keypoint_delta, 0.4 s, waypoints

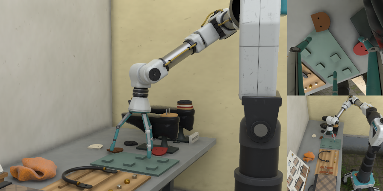R -25 447 1550, -6 99 -9, 100 5 -7, 175, tips 0 -96 199, 84 48 200, -84 48 200. Base. Camera 477, 0 15 99, 100 0 0

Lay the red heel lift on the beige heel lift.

R562506452499500501499501501t500500500i500500500m500500500 B500500500
